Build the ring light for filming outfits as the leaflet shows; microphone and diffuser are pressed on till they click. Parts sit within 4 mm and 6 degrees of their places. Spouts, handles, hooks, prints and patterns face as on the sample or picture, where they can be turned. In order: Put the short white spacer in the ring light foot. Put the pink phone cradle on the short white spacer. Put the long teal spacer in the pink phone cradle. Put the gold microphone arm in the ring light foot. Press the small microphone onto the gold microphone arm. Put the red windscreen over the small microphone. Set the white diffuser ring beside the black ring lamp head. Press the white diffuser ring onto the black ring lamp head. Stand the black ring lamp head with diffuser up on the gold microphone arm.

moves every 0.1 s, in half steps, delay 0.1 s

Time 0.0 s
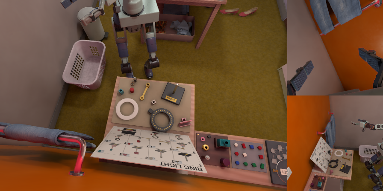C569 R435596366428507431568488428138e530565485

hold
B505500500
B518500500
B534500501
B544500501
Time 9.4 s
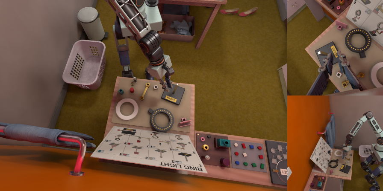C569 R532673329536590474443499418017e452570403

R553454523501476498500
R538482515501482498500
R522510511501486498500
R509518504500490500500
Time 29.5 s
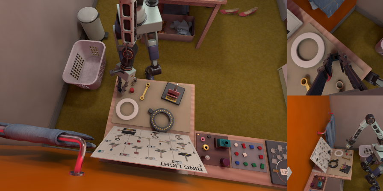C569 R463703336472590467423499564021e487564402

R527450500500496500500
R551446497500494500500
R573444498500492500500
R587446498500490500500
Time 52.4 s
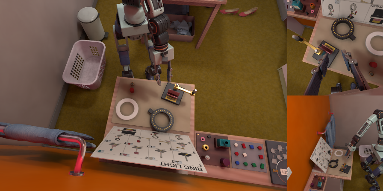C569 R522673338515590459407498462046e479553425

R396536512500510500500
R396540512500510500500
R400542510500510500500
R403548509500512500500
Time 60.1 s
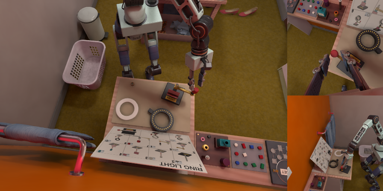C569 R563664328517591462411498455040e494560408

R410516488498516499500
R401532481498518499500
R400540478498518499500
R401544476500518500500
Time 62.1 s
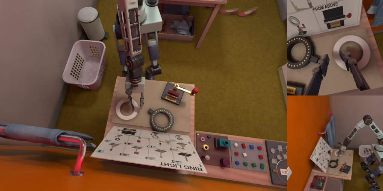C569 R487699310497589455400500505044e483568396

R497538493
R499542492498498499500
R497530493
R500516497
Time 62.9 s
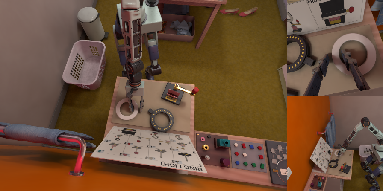C569 R487708309498589454400500504044e487573390

hold
hold
R500500500500502500491
hold
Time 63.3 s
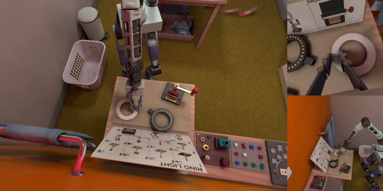C569 R487708309498589454400500504024e487573390

R501496498
R501480498500498500500
R504464498500496500500
R522454496500490500500
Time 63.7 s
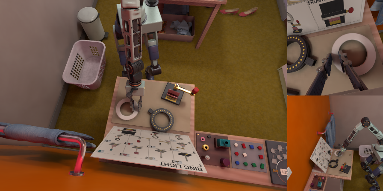C569 R487705309498589454400500504024e485571393

R547454489500486500500
R573462483502482501500
R593472480500478500500
R601478479500478500500
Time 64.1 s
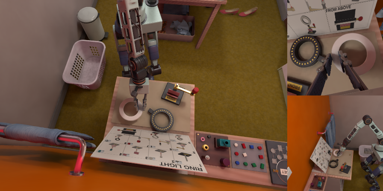C569 R496697307502589454400500495024e481568395

R603482480500478500500e503514482
R604484478500476497500e502518477
R602490477500476497500e509522474
R598498479498478499500e515528472
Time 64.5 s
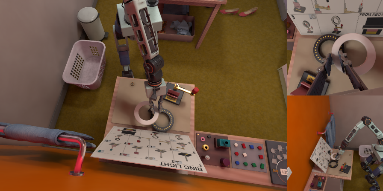C569 R518693302510589455402500478024e483571392

R584508482500482500500e518530471
R555520488500486500500
R528528495498490499500
R508520499498494499500
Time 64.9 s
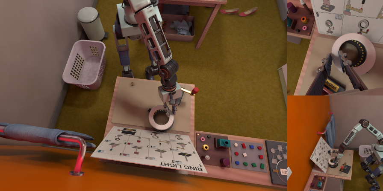C569 R537695298516589458407500464024e487578385

hold
hold
hold
R500510500
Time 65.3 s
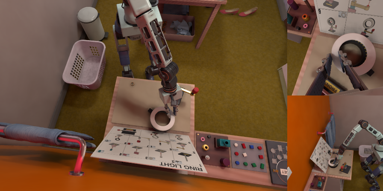C569 R537697298517589458407500462024e487579384

R500520500
R500522500
R500518500
R500510500
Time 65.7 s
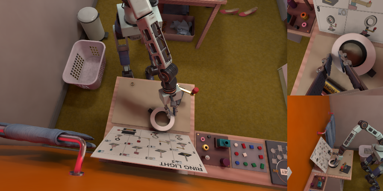C569 R537700298517589458407500462024e488580383

hold
R500500500
hold
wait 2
R500502500498500499500
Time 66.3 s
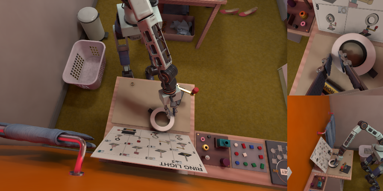C569 R537702298517589458407500462024e489581383

R500506500
R500510500
R500510500
hold
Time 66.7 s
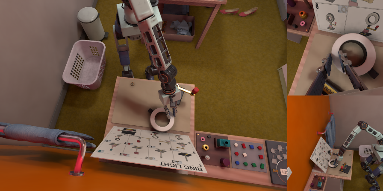C569 R537703298517589457407500462024e489581383

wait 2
R500502500
R500500500
R500502500
R500504500
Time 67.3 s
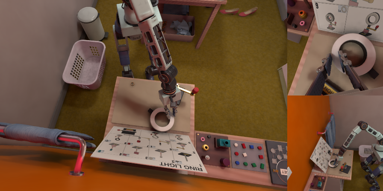C569 R537703298517589457407500462024e490581382

R500506500500500500500
hold
hold
hold
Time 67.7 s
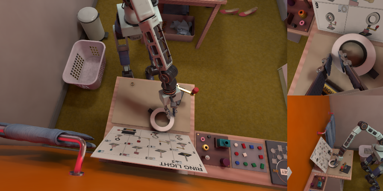C569 R537703298516589457407499462024e490581382

R498502499500500497514
hold
hold
R502500501
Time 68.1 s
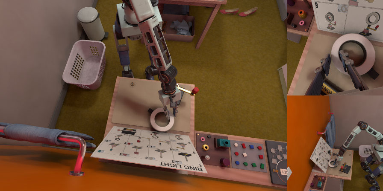C569 R537703298517589457407499462037e490581382

R499492504500502500500
R496478509500506500500
R487468508500516500540
R477468498502528501540
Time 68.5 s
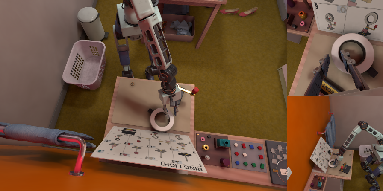C569 R537701299517588456407500464038e490579384

R470476484503534500540
R465484473503538500540
R462494468503538502533
R464506467503538502500
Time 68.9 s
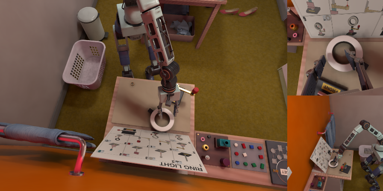C569 R531696296506589455401500487073e494577387

R474514474502534501500e522522483
R485518487499524502500
R493514495499514502500
R500508500
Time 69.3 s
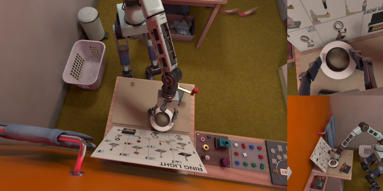C569 R525698291494590456401499511093e499581384

hold
hold
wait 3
R500502500
hold
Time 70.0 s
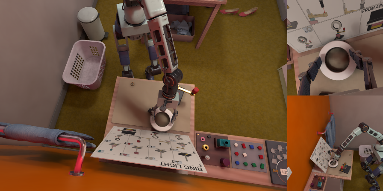C569 R525699291493590456401499514093e500581384

hold
hold
R500514500501500498500
R498528499
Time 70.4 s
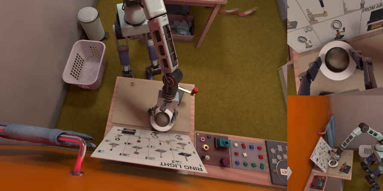C569 R525700291493590456401499514093e501581384

R497534498
R498530499
R499536502500500500497
R499546502
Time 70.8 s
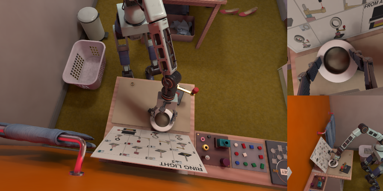C569 R525703291494589456401500514094e501584382

R499548502
hold
hold
hold
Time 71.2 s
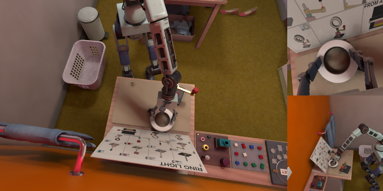C569 R525704291493589455401499514095e503584382

hold
R497524500506500499510
R498502499504502501506
R496482492500512500500
R497460480494522501490
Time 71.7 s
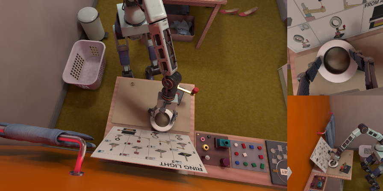C569 R524704291493590457401499514100e502584382

R499460467492530504460
R504476456491534506460
R517486458491536506461
R527488465492536504500
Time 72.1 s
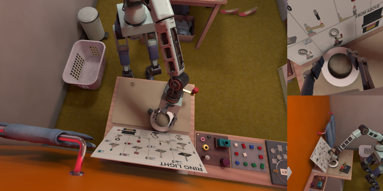C569 R524697284482588455406498534071e508586382

R539490483489536505500
R545498503489536505500
R546504518491534506500
R537512524491534506500
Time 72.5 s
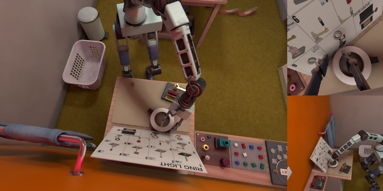C569 R532695280467584457419498559045e521596381

R520518520492526504500
R509518511496518502500
hold
R500504500
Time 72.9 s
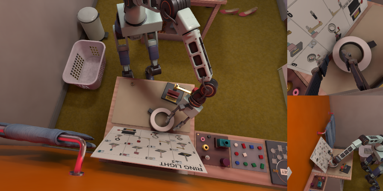C569 R537698284456581460432500574045e530604382

hold
hold
hold
hold
R497514498
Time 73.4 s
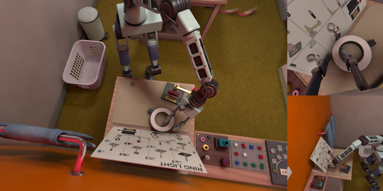C569 R537698284456581461433499574045e530605382

R492528494
R489538492e494520488
R489536492e492520487
R492530494
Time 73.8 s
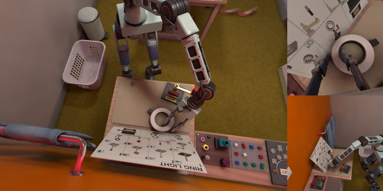C569 R536704283456581461433499574045e529609379

R496520495498500499500
R497512498
hold
hold
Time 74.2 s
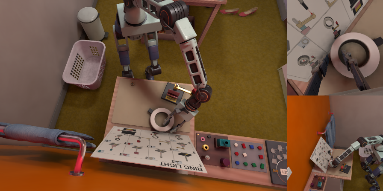C569 R535708282456581461433500574045e529610379

R500498500500500500474
hold
hold
hold
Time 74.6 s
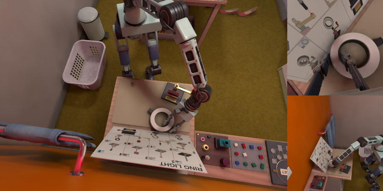C569 R535708282456581461433500574033e529610379

hold
hold
R500498500
R502484501501498498490
R500466500502496494500
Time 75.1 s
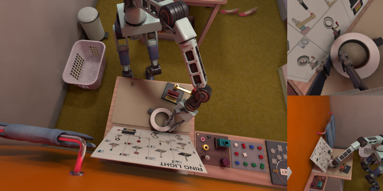C569 R535708282456581460433500574027e529610379

R500454500505488486500
R500450500505482479500
R504446501507478473500
R505444503509478470500
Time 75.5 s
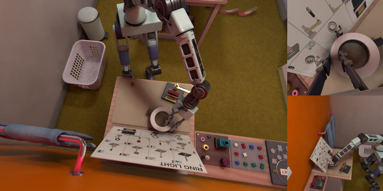C569 R535700282467585459427505569027e523599380

R502444504509476470500
R502444504508476471500
R504442505508476471500
R504442508509476470500
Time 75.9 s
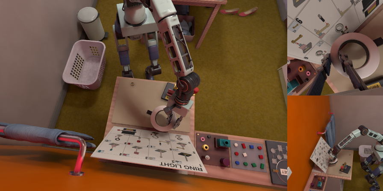C569 R535688283494592461419519556027e505585382

R503444510509476470500
R504444512509476470500
R506446516509476470500
R504446518509474470500
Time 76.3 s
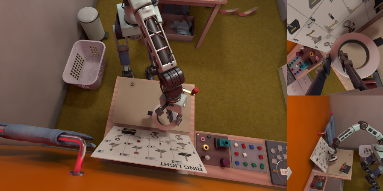C569 R537674286524592469416536541027e483580383

R504448522509474470500e422514496
R506450526509476470500e426518497
R506450529509476470500
R507452532509476470500
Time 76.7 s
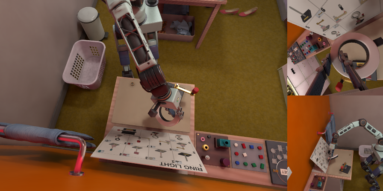C569 R537664290546587479419550530027e471582383

R504454535509474470500
R506456536508474469500
R505458538508476469500
R505458541509476470500
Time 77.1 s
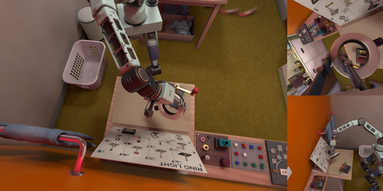C569 R539654297566575494427566519027e459587382

R504458542509476470500
R506462543509476470500
R506462543509476470500
R506462543508474471500
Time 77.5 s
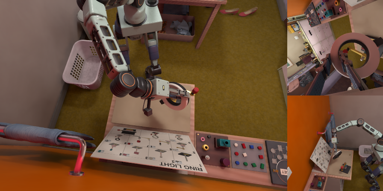C569 R540645306581558512441580512027e452594380

R506464546508474471500
R508466547509476470500
R507468549508476469500
R504472550506476470500
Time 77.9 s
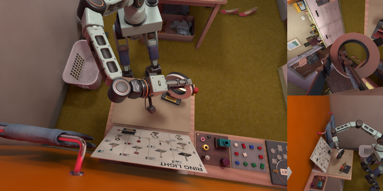C569 R541637316588538530458591507027e448602377

R504482550508476471500
R506494546509478474500
R504510530507482480500
R501516516503486485500e506548482
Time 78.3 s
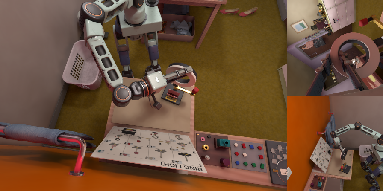C569 R542633326587517546477597507027e446610375

R500514503
R500506500501498498500
hold
hold
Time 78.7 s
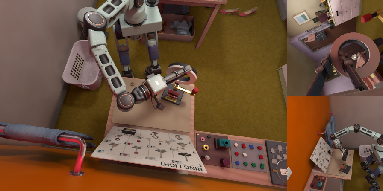C569 R542635328585510552483598508027e447617372

R503508502498502499500
R505516503
R506518502500502497500
R503516500
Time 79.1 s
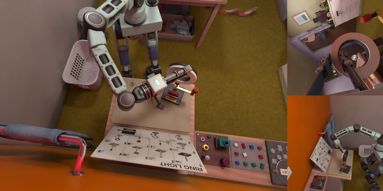C569 R543637329585510551484598507027e446617372

R500510500
hold
hold
hold
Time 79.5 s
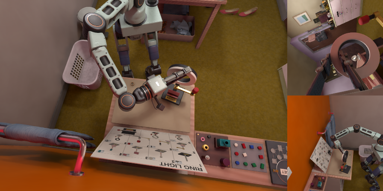C569 R543639329586509551485599507027e446619372

R500506500500502500500
R500512500
R500516500
R500520500
R500524500500498500500
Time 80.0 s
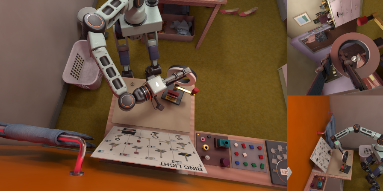C569 R543641329586509550485599507027e445620372

R500528500500496500500
R501524498500494500500
R502518501500492500500
R502508501500490500500
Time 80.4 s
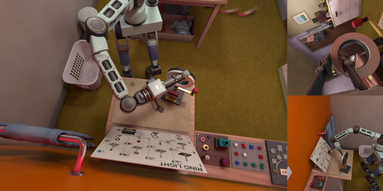C569 R543647329585509552485599507027e447623371

R502506501499492502500
R503506500499494502500
hold
R500506500
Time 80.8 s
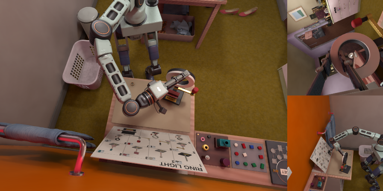C569 R544647329582510557484599506027e452625368

R500506500500500500500
R500508500500500500516
hold
hold
